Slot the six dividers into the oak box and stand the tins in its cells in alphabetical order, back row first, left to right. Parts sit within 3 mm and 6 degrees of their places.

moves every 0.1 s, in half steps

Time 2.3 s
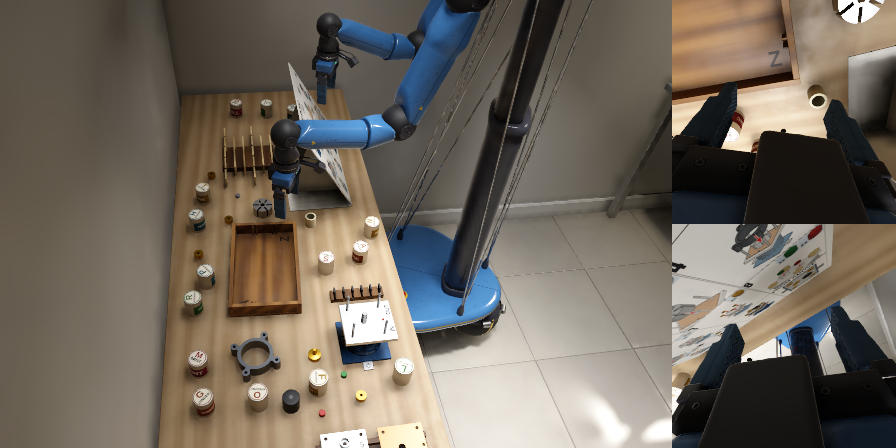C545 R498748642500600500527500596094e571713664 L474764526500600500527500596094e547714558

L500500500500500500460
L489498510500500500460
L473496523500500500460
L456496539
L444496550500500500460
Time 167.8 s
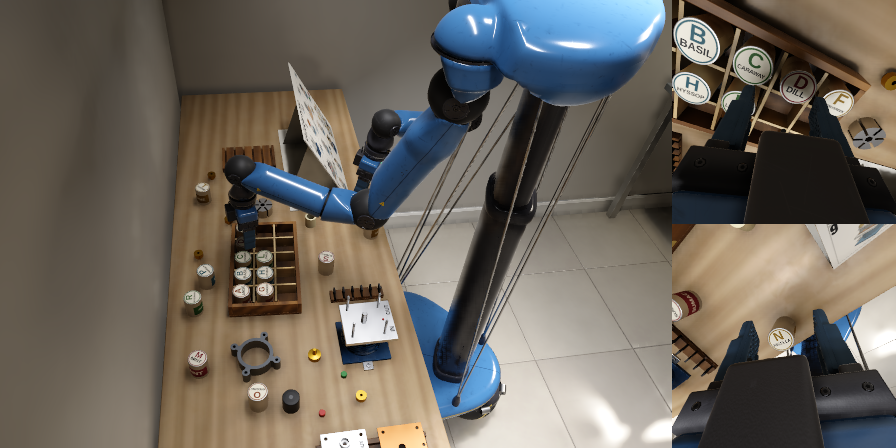C545 R525766542481598495537512592059e600728591 L448774500500600501464499593059e526724483

R536540462497552475500 L478502396
R536538462498552477500 L478502396
R534534465500548478500 L479502399497498501500
R526526474501536484500 L479502399
R518518483502526489500 L477502398
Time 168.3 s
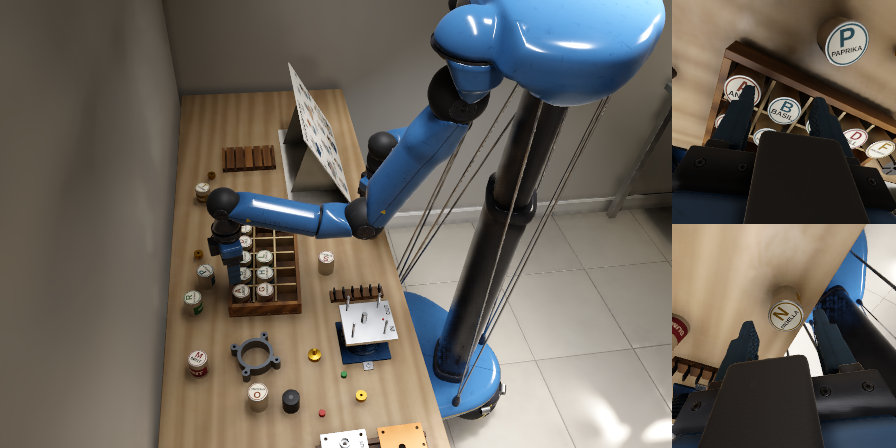C545 R534775533498600500573502568059e592730588 L442775471500600500463500593059e522723474

R510508492502514494500 L479502399
R504502498499504497500 L479502399
R501500498 L480502397500498500500
L478500396
L479500399
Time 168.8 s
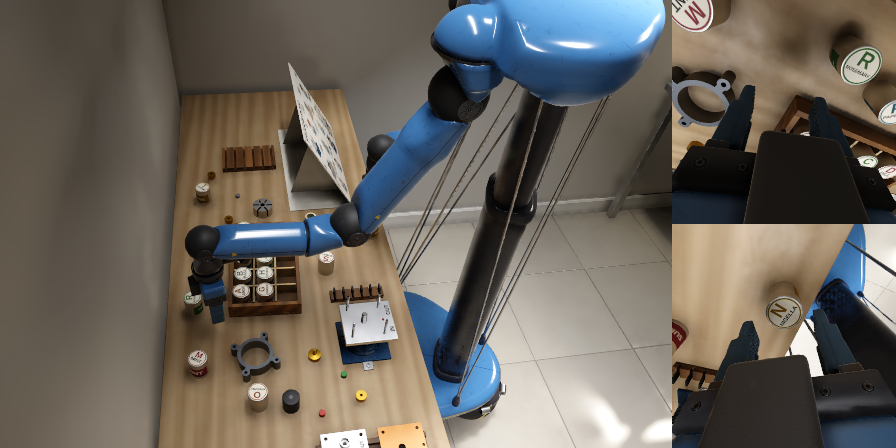C545 R535776532500600500576500565059e591730587 L436775442500600501463499593059e514718463

L479502399
L480502402
L481500407
L485500427
L489500450
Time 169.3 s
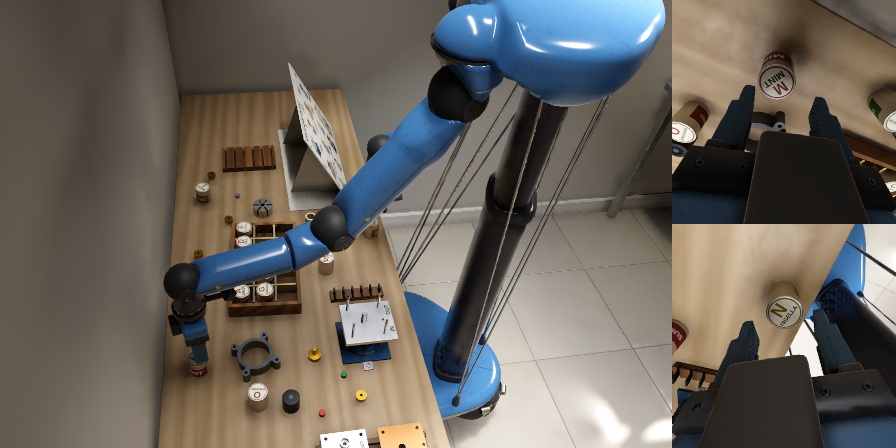C545 R535776532500600500576500565059e591730587 L431776418500600501463499593059e504708451

L494498475
hold
hold
hold
L500500500
L500500500500498500500
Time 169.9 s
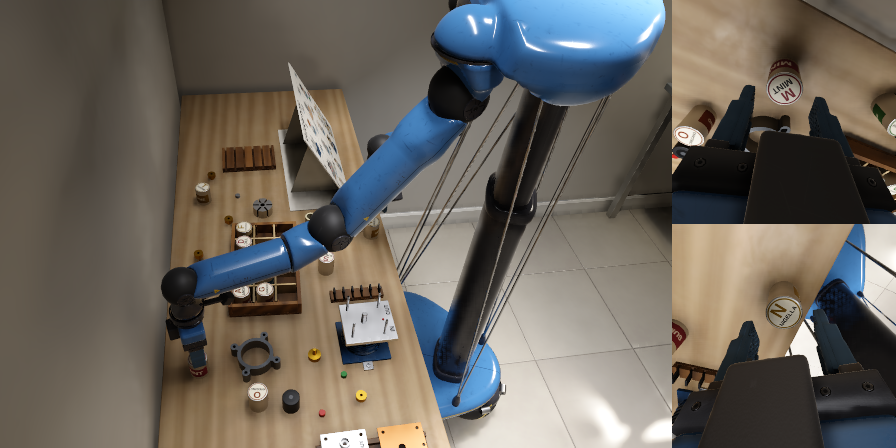C545 R535776532500600500576500565059e591730587 L430776416500600500463500593059e503706449

L500506500
L500518500500500500500
L497530501
L497536501
L500534500
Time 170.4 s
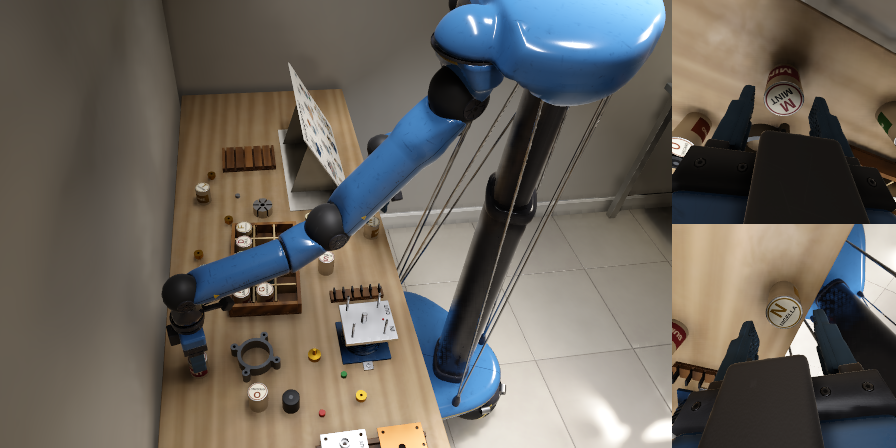C545 R535776532500600500576500565059e591730587 L430782416500600500462500593059e501704448

L502526501
L500514500
L500506500
hold
hold
L502500501500500500474
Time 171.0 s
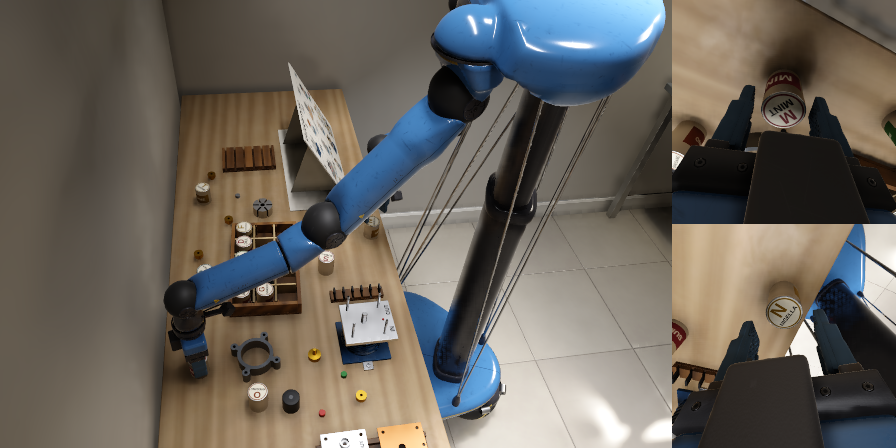C545 R535776532500600500576500565059e591730587 L430786416500600500462500593059e500703448

hold
hold
hold
hold
hold
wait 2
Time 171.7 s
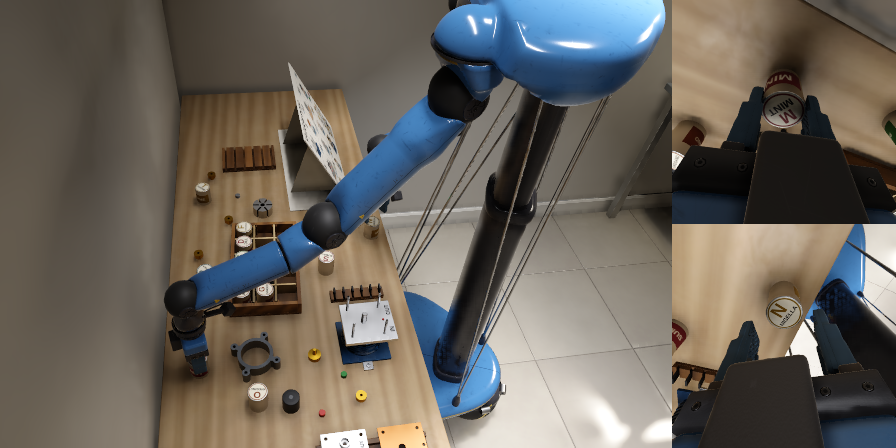C545 R535776532500600500576500565059e591730587 L430786416500600500462500593042e500703448

L498476499
L500450500
L505428508500496500500
L508418521500488500500
L517432551500468500500
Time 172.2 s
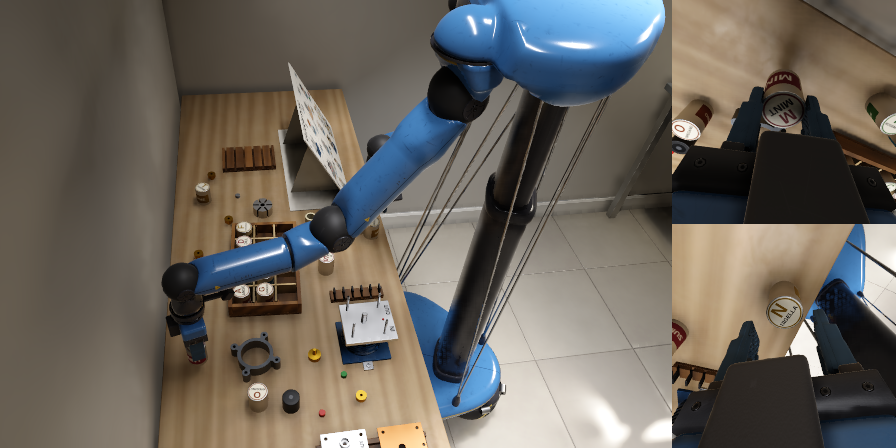C545 R535776532500600500576500565059e591730587 L431772418499600500458500591042e504708450

L526458578501448498500
L531482593501440498500
L530496598501438498500
L530502598501436498500
L530502598500436500500
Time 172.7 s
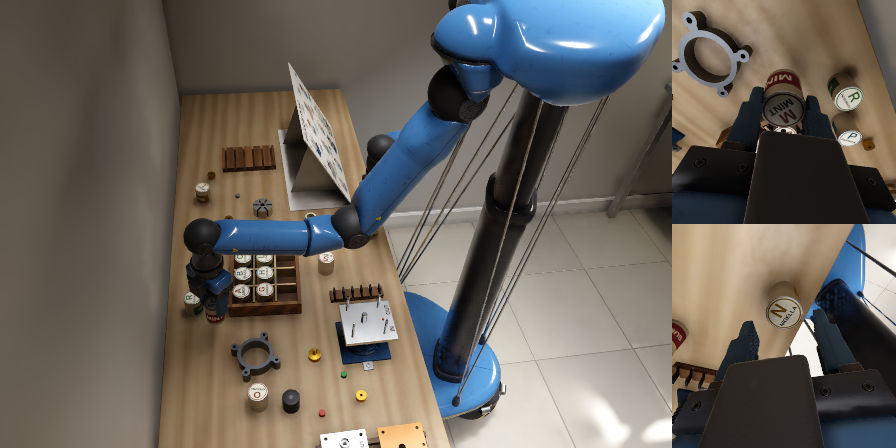C545 R535776532500600500576500565059e591730587 L439766443500600499416500555042e515718463

L530504598500438500500
L533504597503438499500
L531502596503436499500
L531502596500436500500
L531502596500438500500
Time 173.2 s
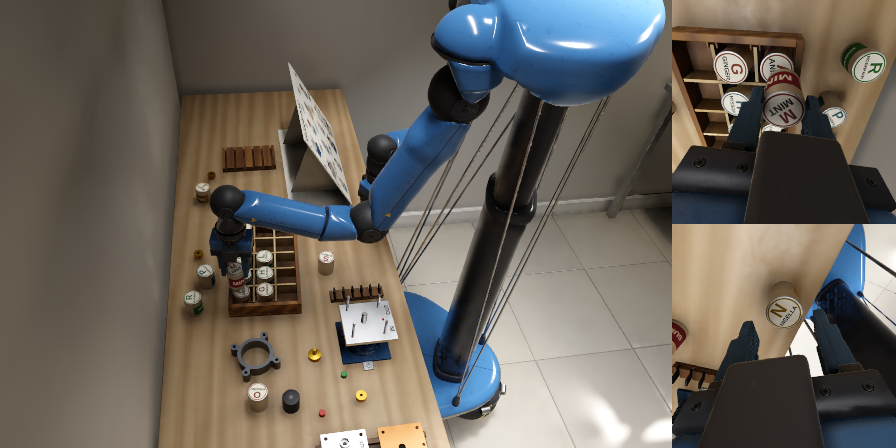C545 R535776532500600500576500565059e591730587 L447767470500600499400500497042e526724473

L531502596502438501500
L530502595502436501500
L530502595501436498500
L529500592501440498500
L526500585502444501500
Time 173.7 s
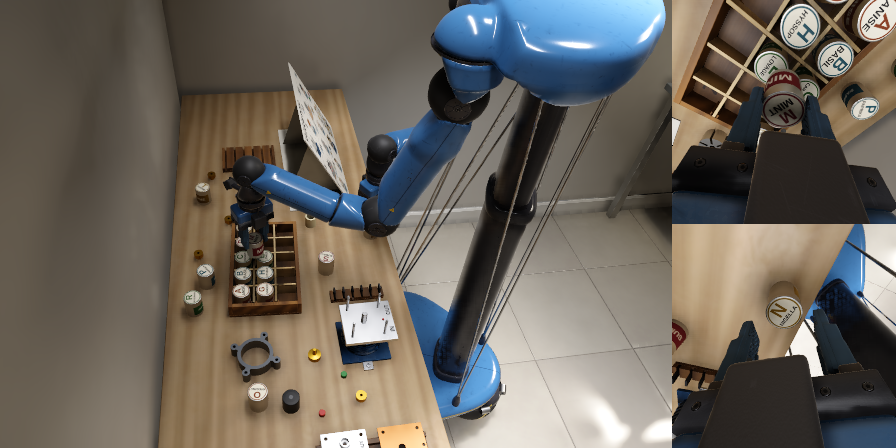C545 R535776532500600500576500565059e591730587 L456767496500600499419500441042e532726480

L523500569502454501500
L517500548501468498500
L508500524501484498500
R500500500
hold
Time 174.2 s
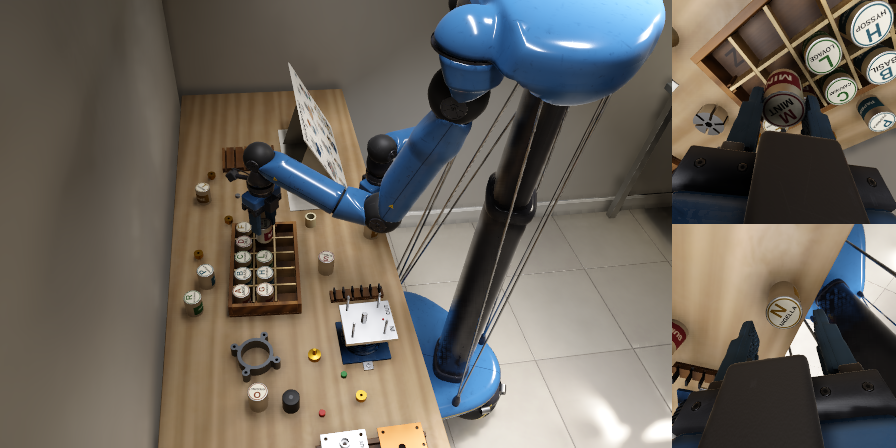C545 R535776532500600500576500565059e591730587 L459768507500600500437500422042e533726483

hold
R500512500 L500520500
R500526500 L499542502
R500534500 L499556502
R500534500 L500560500
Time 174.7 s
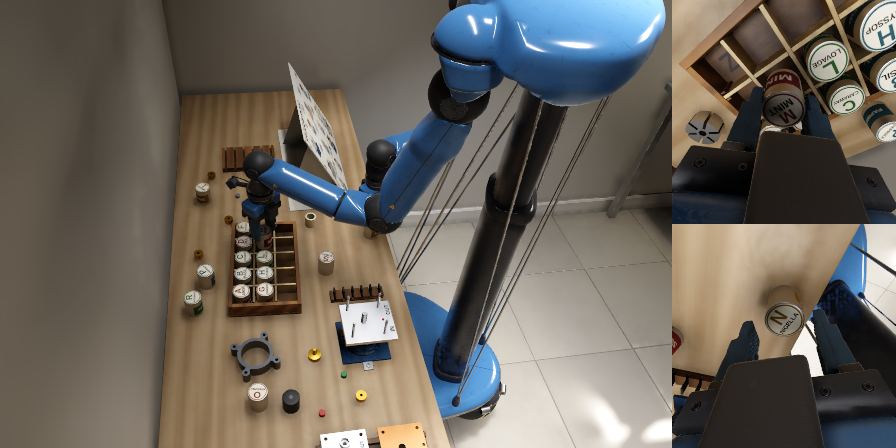C545 R535781532501600500576500565059e592730587 L459776508501600500437500423042e534726483

R500530500 L501552498
R500522500 L501536498
R500512500 L500516500
R500502500 L500504500
hold
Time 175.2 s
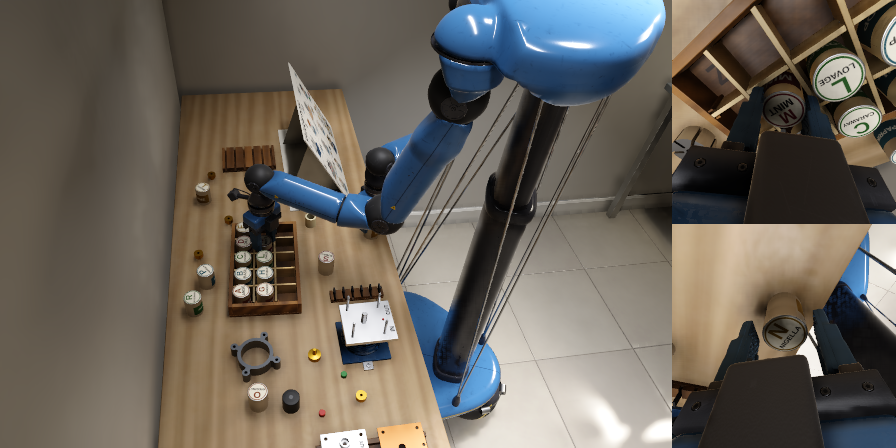C545 R535786532500600500576500565059e592730587 L459784507500600500437500423042e535727482

R500498500500502500474
R500500500
hold
hold
hold
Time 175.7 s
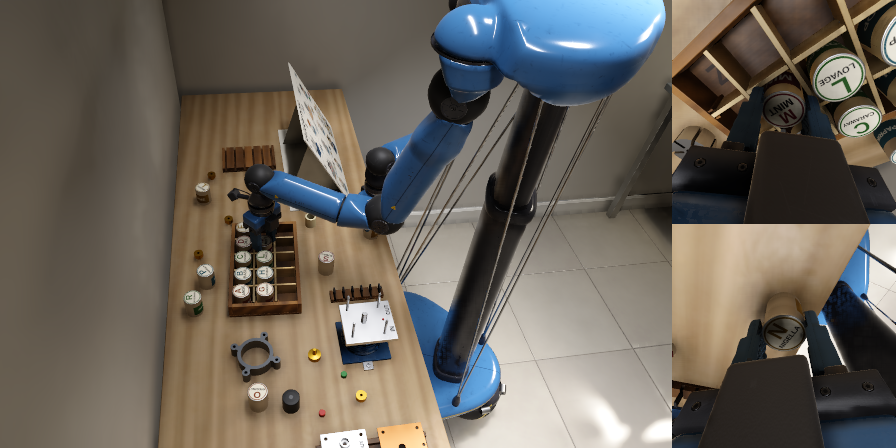C545 R535786532500600500577500564043e592730587 L459784507500600500437500423042e535727482

hold
hold
hold
L500500500500500500517
hold
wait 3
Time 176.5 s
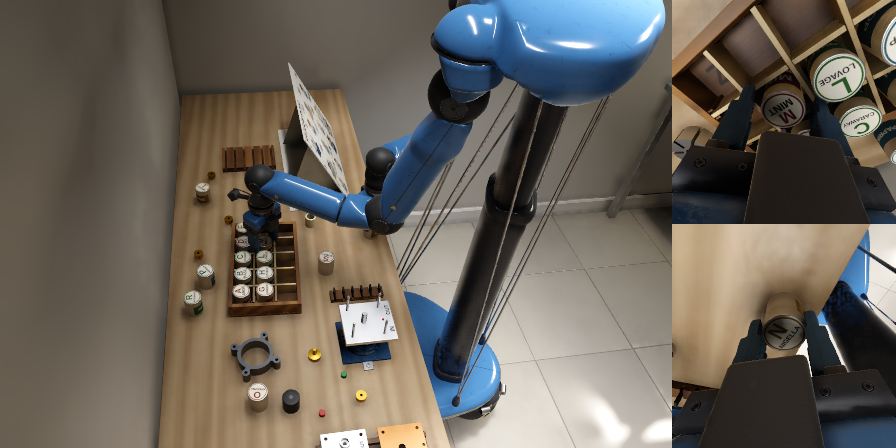C545 R535786532500600500577500564042e592730587 L459784507500600500437500423059e535727482

hold
R500486500 L500486500
R500462500 L501462498
R494438498500498500500 L503450476
R485420498 L504456438
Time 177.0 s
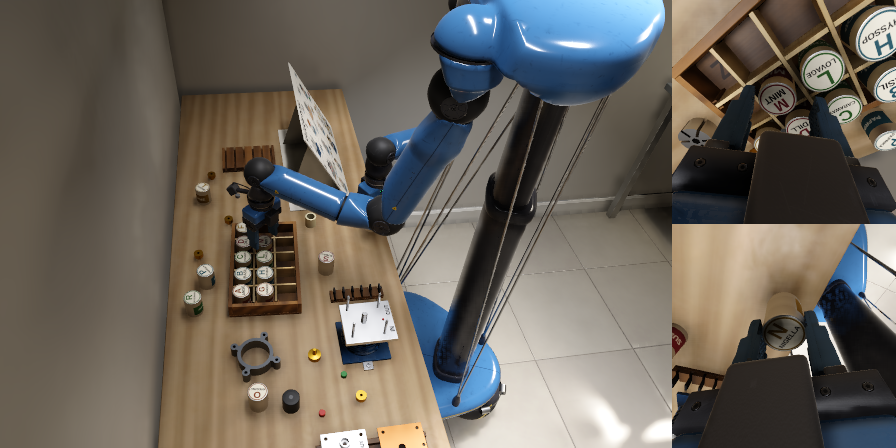C545 R534776532500600499576500565042e591730587 L459776503500600500437500423059e535727482

R461424494500498500500 L505472411500502500500
R427450489500496500500 L506488397
R404476484503494499500 L507500393500502500500
R395492483503492499500 L507504393
R394498484500492500500 L506504394498502499500
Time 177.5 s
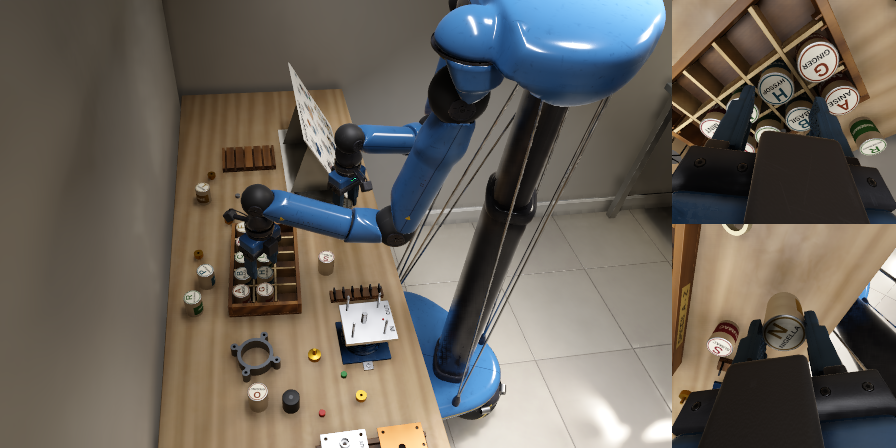C545 R511766528501600500572499569042e575730574 L461774474500600501435500424059e540728475

R395500486499494502500 L506502394498504499500
R397502487499494502500 L507502396
R397502487501492503500 L507502393497502501500
R396502484501492503500 L505502392497502501500
R395502483499492502500 L507504393500502500500
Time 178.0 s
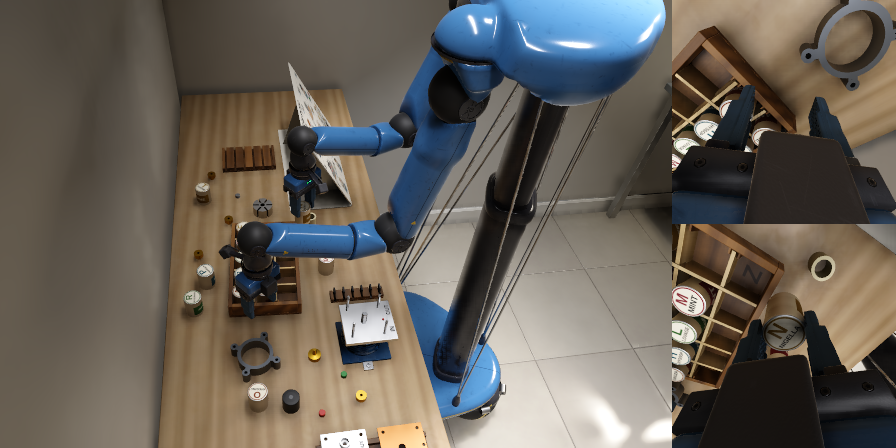C545 R482767525501600500567499574042e553723562 L463775445500600500433500425059e539728469

R396502484499494502500 L507504393500502500500
R401502484499494502500 L507502393498504499500
R415500488499494502500 L506502394
R437500491499494502500 L506502394497502501500
R461500494 L507502396
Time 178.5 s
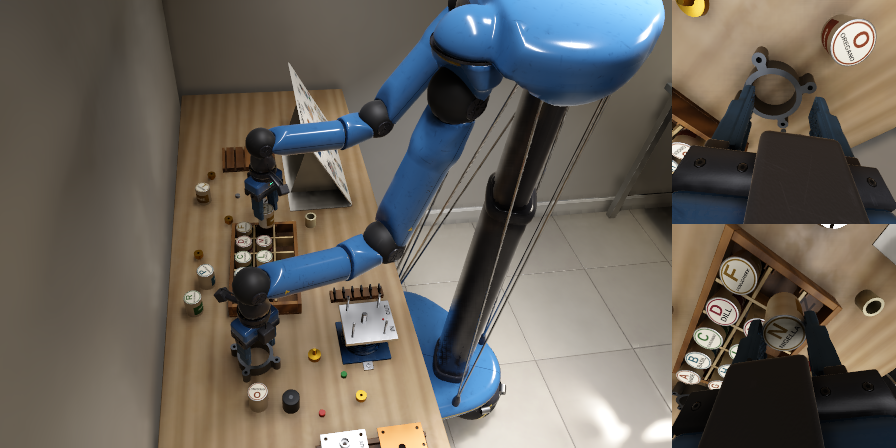C545 R459768521501600499563500578042e532710555 L465776415500600500431500427059e533725459

L508500398500502500500
L508500413500502500500
R503500499 L506500435
L501500461
L501498484
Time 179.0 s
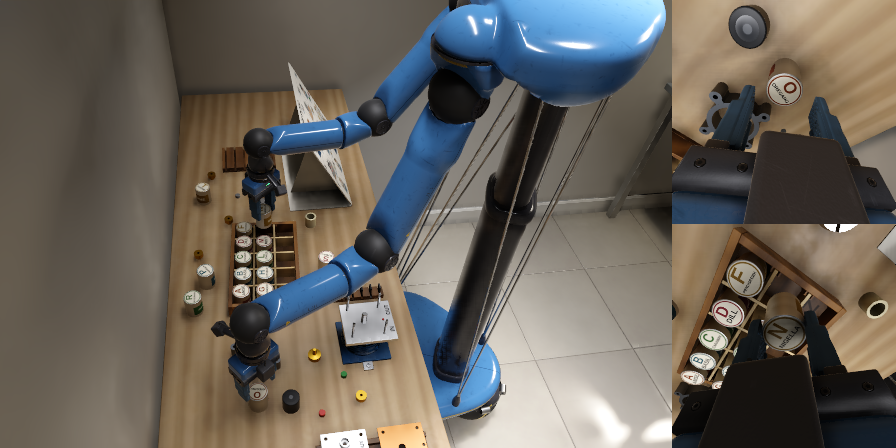C545 R458767521501600499563500577042e530709555 L466776397500600501431501428059e527721448

hold
hold
hold
hold
R500520500502502501500 L500512500500502500500
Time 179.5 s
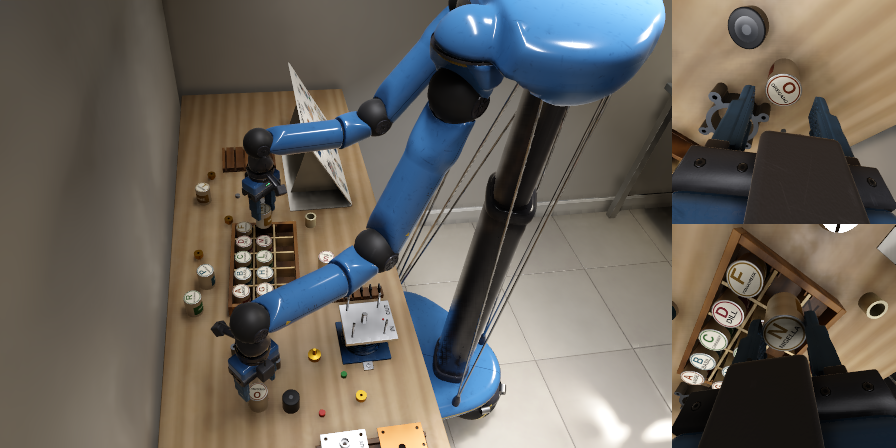C545 R458768521500600499563500577042e530709555 L466776397500600500431500428059e527721448

R502542501 L500526500
R502556501500502500500 L500534500500502500500
R500560500 L500534500
R500550500 L502530501
R501534498 L502522501
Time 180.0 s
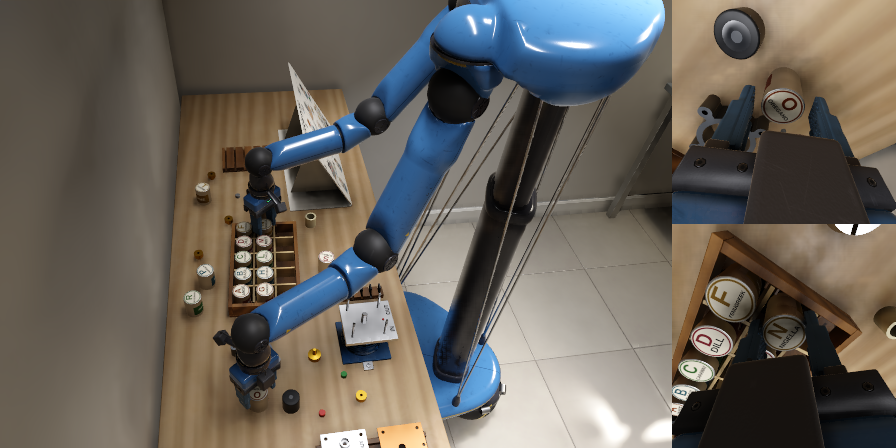C545 R458783521501600500564499576042e529708554 L466785397500600500430500429059e527720448

R501516498 L502510501
hold
hold
L500500500500500500474
hold
R500500500
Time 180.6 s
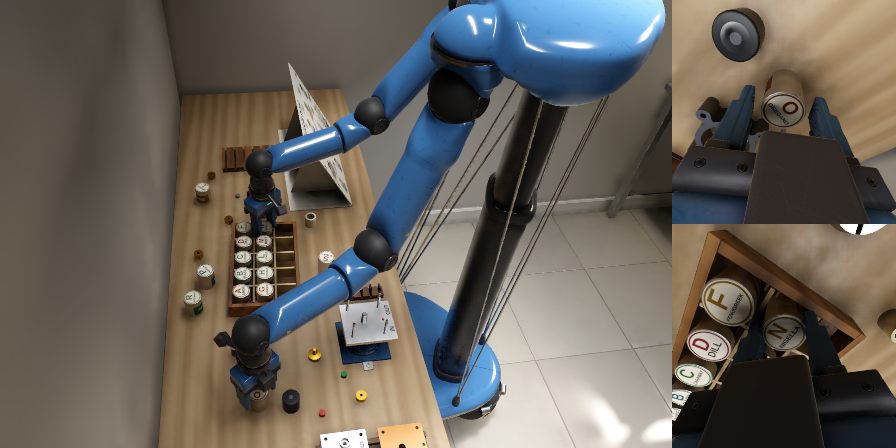C545 R458784521500600500564500577042e529707554 L466786397500600500430500429059e527720448

hold
hold
hold
hold
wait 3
R500500500500500500517 L500476500
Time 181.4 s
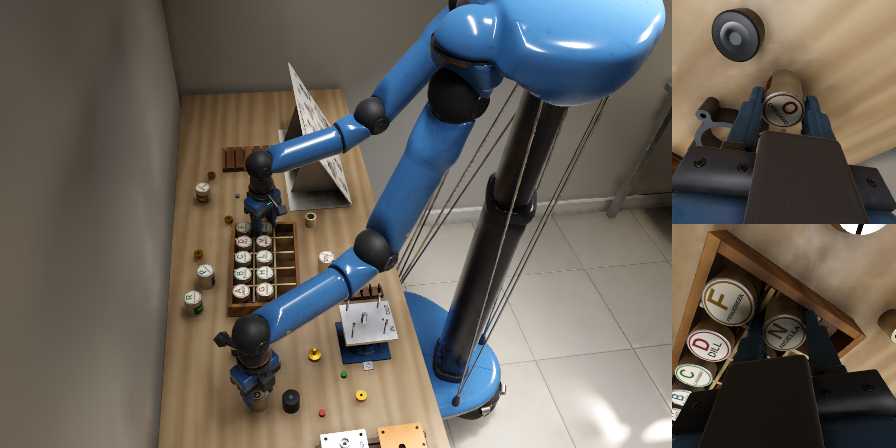C545 R458784521500600500564500577042e529707554 L466786397500600500430500429042e527720448

L500450500
L502430508500504500500
L503420518500512500500
L508436548500530500500
R500496500 L513460580501546498500
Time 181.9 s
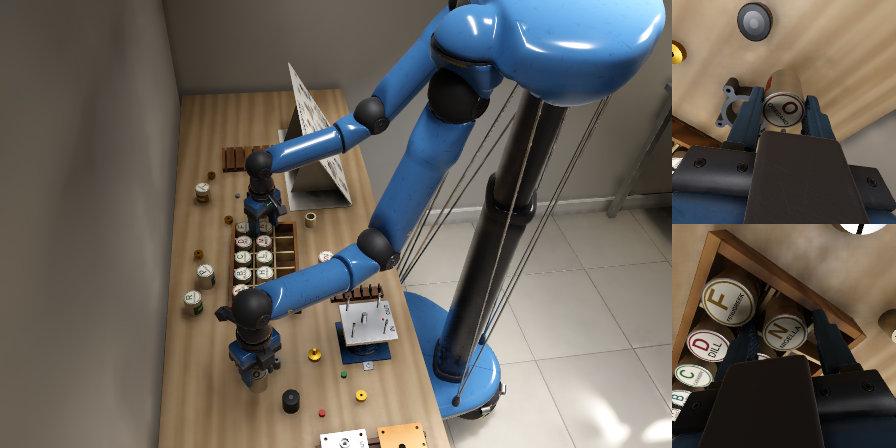C545 R458784521501600500564500577059e528707554 L466770400499600499425499434042e529722451

R501476503 L515480595501554498500
R497454508 L518494599501558498500
R481450530 L518502599500560500500
R463456557 L518504599500560500500
R450472575 L516504601501560498500
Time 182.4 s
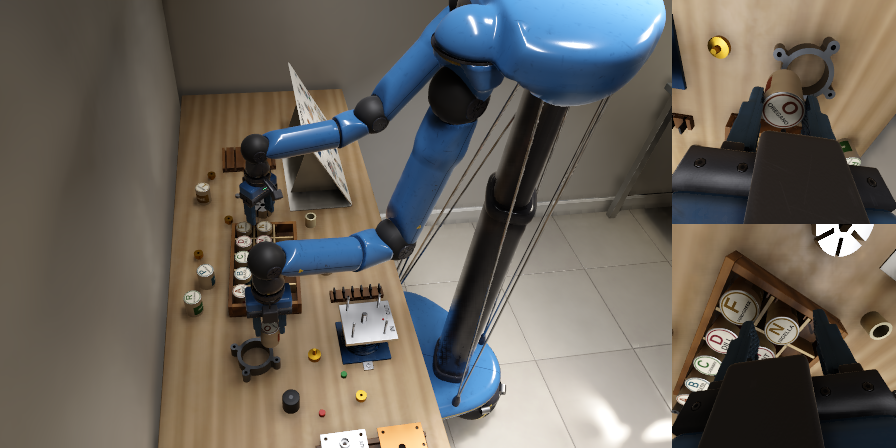C545 R454774528500600500564500577059e528708557 L471766429499600499401499488042e540728465

R445488583 L515504600501560498500
R445498586 L515504600503558499500
R445498586 L516502598503558499500
R447498583 L516502593500556500500
R451498573 L515502585500552500500
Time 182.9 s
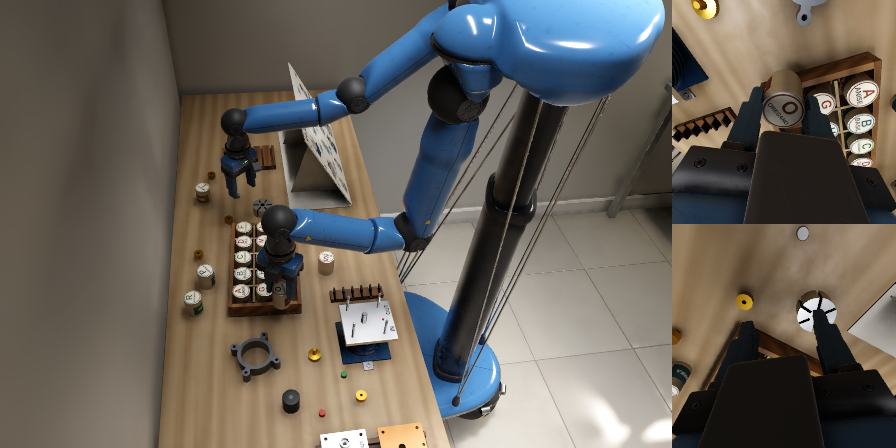C545 R440773549501600500564500577059e515698566 L475767453500600499407500538042e551730473

R461498558 L511502569503542499500
R470498543 L508502550503530499500
R486500522 L506502525500516500500
R497498505 L501500506
L500500500
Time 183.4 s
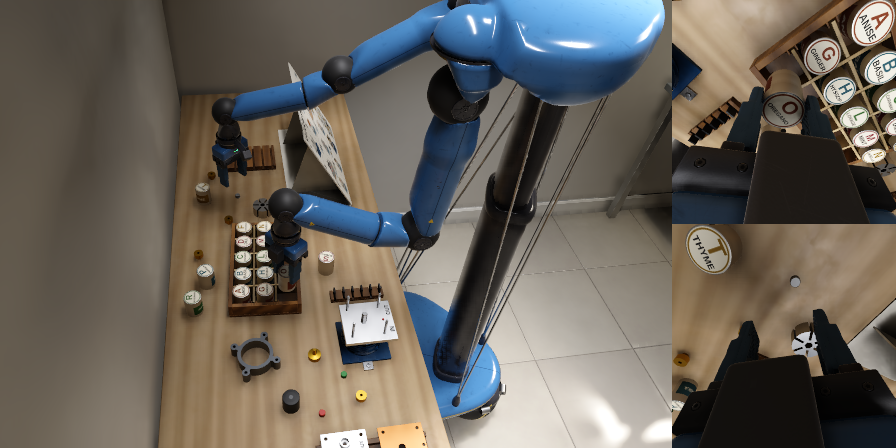C545 R432773561501600500564500577059e507688570 L477768467500600499422500563042e554730474

hold
R500500500
hold
L499498509
L497498527
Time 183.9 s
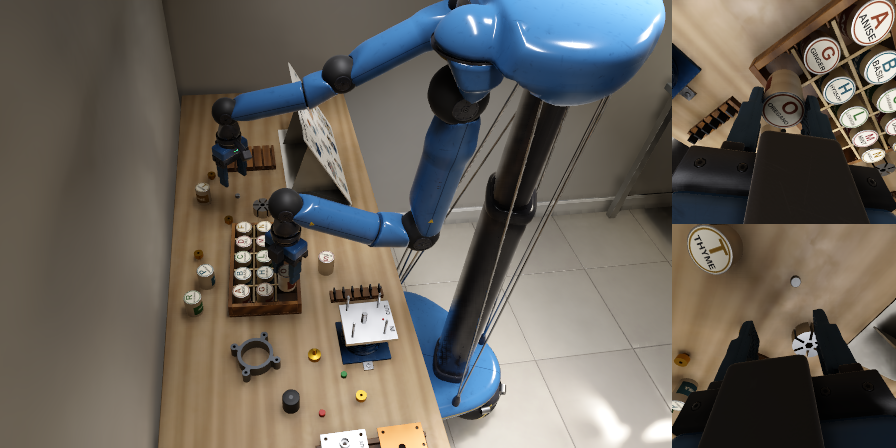C545 R432773561501600500564500577059e507687570 L477768468500600499422500563042e554730474

L495500544
L495500556
L496498554503500499500
L495498544
L498500529
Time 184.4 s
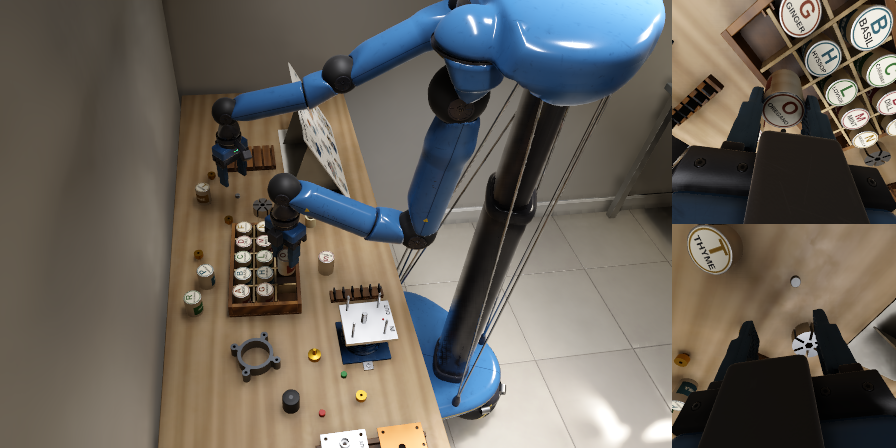C545 R432773561500600500564500577059e507687570 L476768481500600500422500563042e553730475

L500500512
hold
hold
hold
L502518494
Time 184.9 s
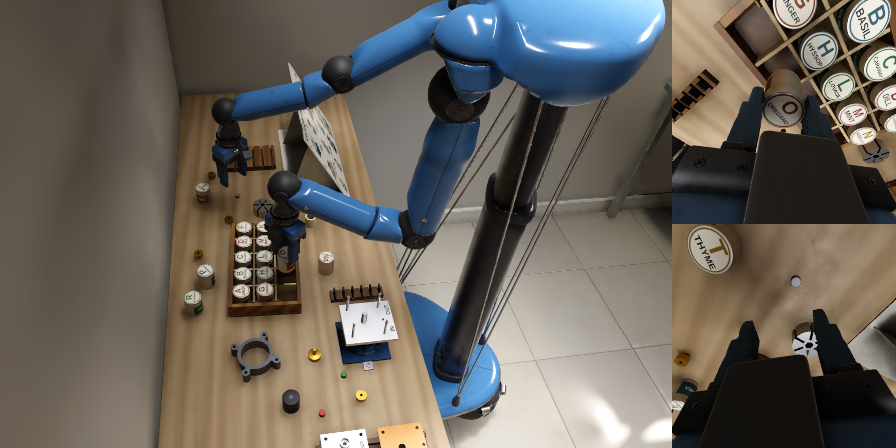C545 R432773561500600500564500577059e507687570 L476768483500600500422500563042e553730475

L502538489
L503554492
L500560496
L501552498
L500536500
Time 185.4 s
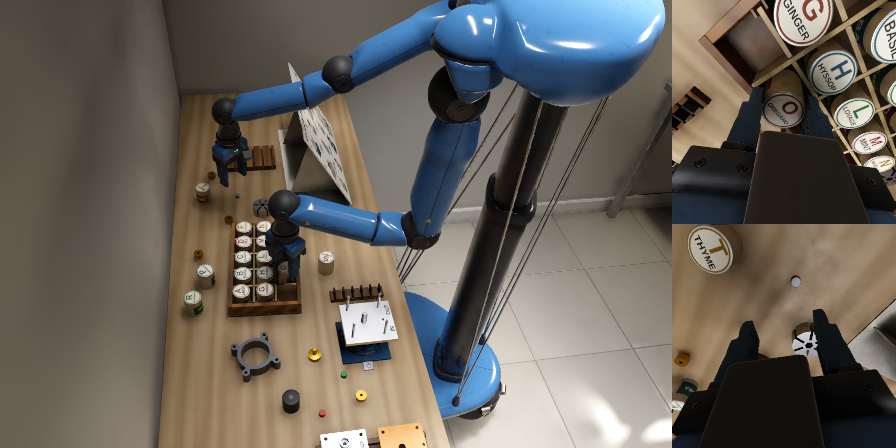C545 R432773561500600500564500577059e507687570 L476781481500600500422500563042e555730475

L502518501
hold
hold
L500500500
L500500500500500500517
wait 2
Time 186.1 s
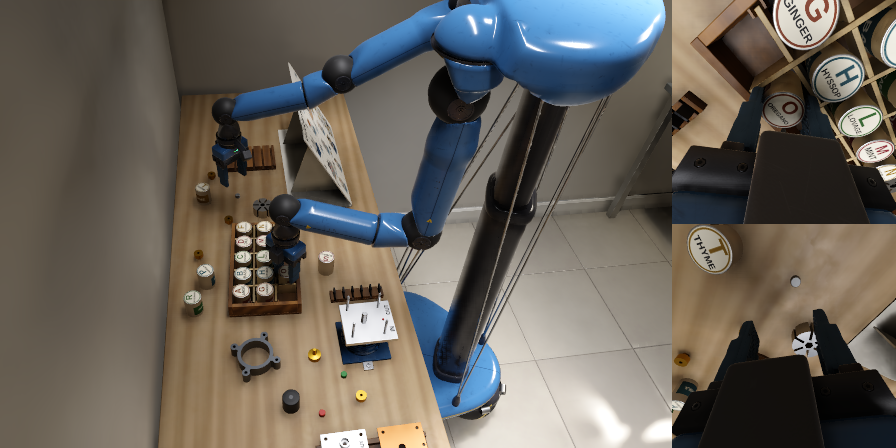C545 R432773561500600500564500577059e507687570 L476784481500600500422500563042e556730475

hold
hold
hold
L500496500
L498474499500498500500
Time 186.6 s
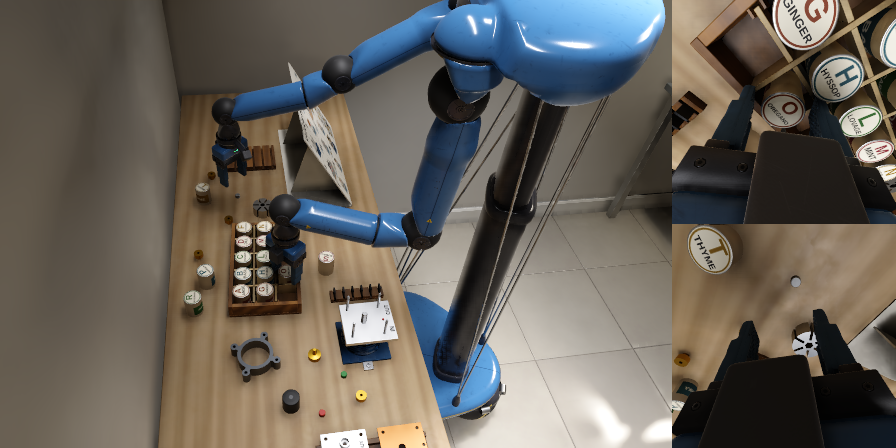C545 R432773561500600500564500577059e507687570 L476784481500600500422500563059e556730475

L491452499500496500500
L455452500500486500500
L419464501500472500500
L398482499500464500500
L391498499500464500500
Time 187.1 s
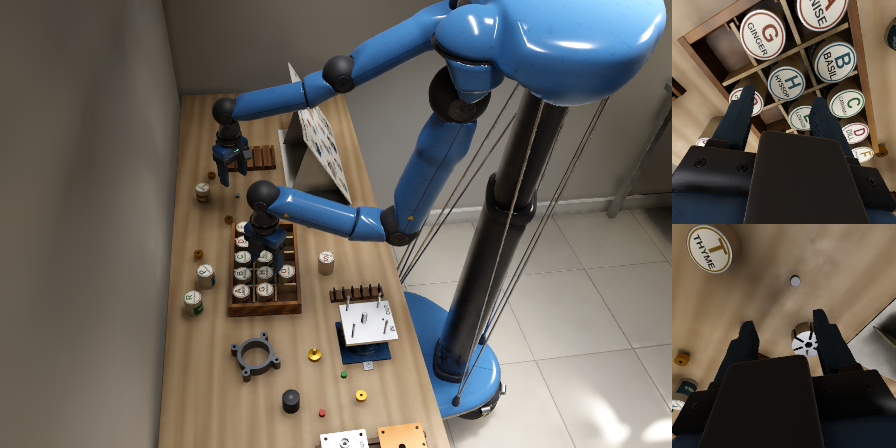C545 R432772561500600500564500577059e507687570 L461774481500600500412500547059e539728476

L391504499500464500500
L393504501499462502500
L396504500499462502500
L403504500499466502500
L422502500499472502500
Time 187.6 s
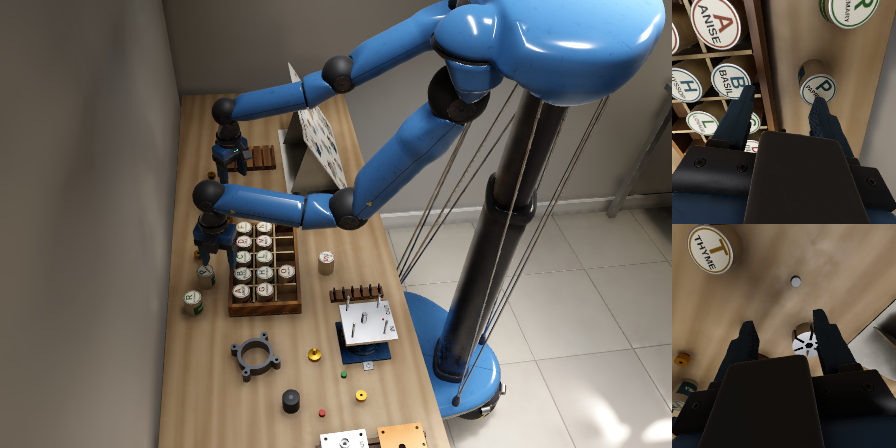C545 R432773561500600500564500577059e507687570 L431776481501600500401501513059e511717477

L443502500501480503500
L472502499501490503500
L493500500
L500498500
hold
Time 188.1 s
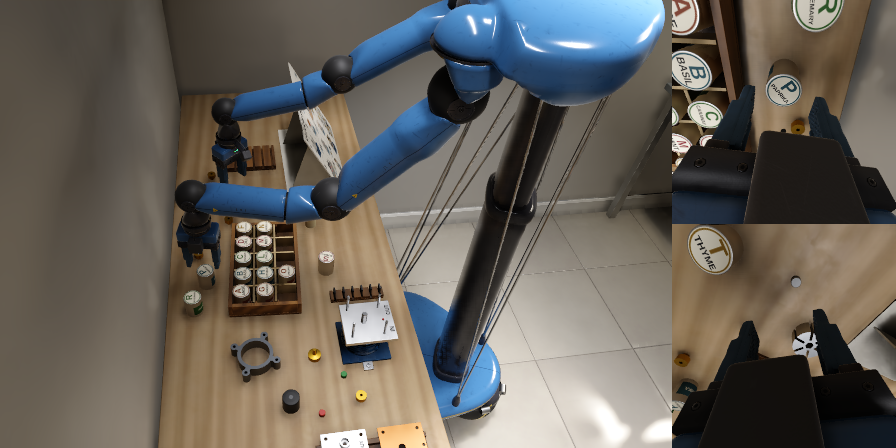C545 R432773561500600500564500577059e507687570 L424776481500600500400500504059e503711477

L500500500500500500500
L500512500500498500500
L500524500500494500500
L500534500
L500534500500498500500
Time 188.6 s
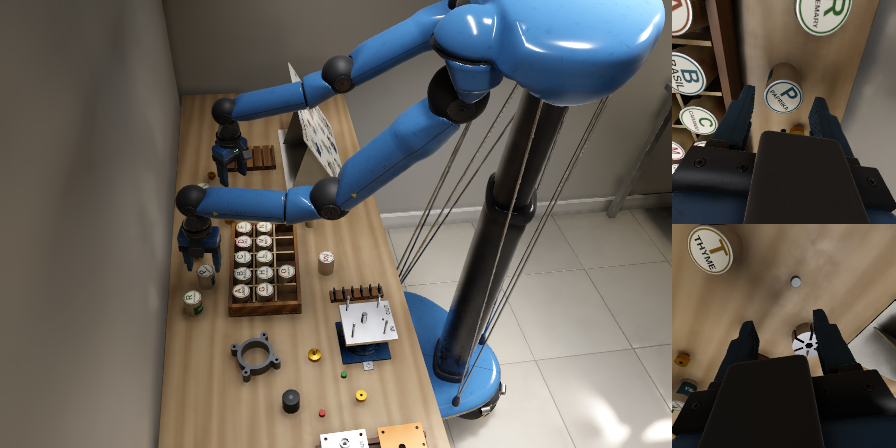C545 R432773561501600500564500577059e507687570 L423781481500600500400500501059e503711477

L502528501
L502522501
L502512501
hold
hold
L501498498500500500474
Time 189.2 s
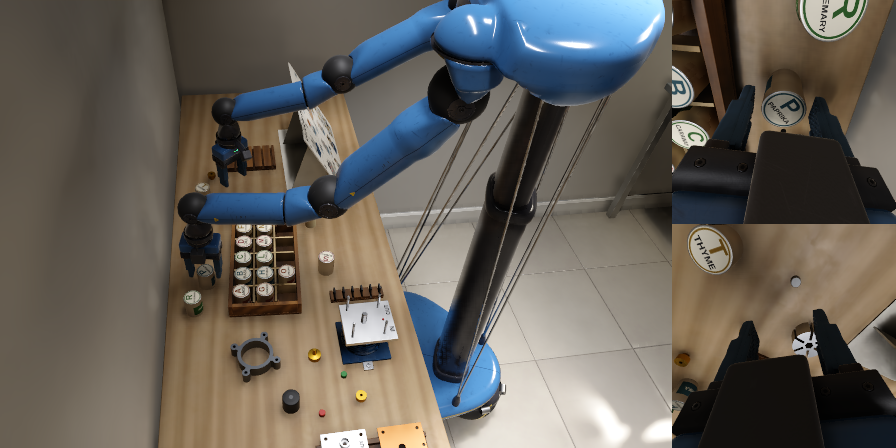C545 R432773561501600500564500577059e507687570 L424786481500600500400500501059e502710477

hold
L500500500
hold
hold
hold
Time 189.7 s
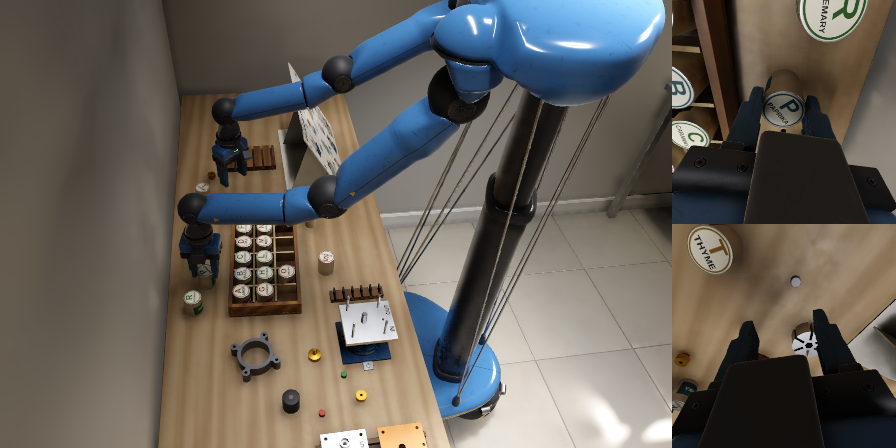C545 R432773561501600500564500577059e507687570 L424786481500600500400500501043e502710477

hold
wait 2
L500474500
L502448501
L512426503500504500500
L526418507500508500500
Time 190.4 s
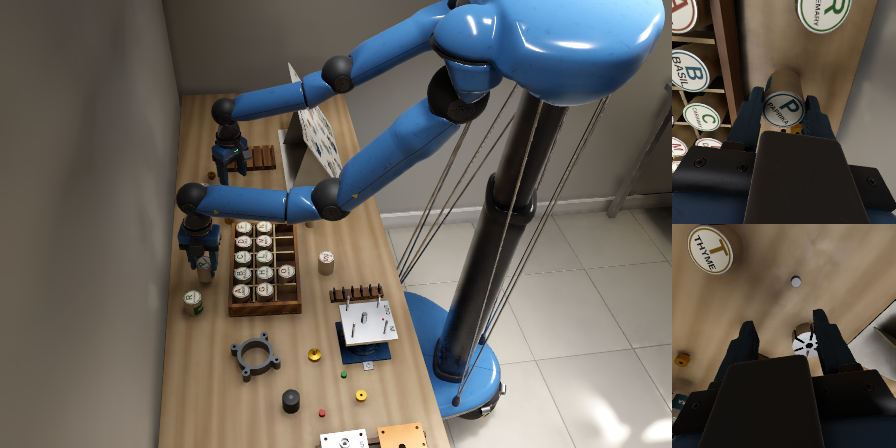C545 R432773561501600500564500577059e507687570 L424776481499600500400499502042e505712477

L555436514501520498500
L585464523501532498500
L599486527498536499500
L603498528499538497500
L603504528501540498500
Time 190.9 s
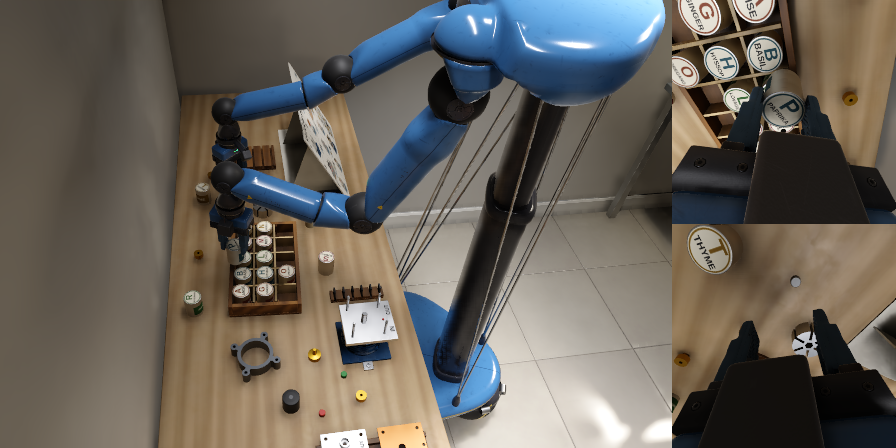C545 R432773561501600500564500577059e507687570 L446766487499600500405499530042e524724478

L602506530501540498500
L599506527499538497500
L593504526498534499500
L574504521500528500500
L552502514501520498500
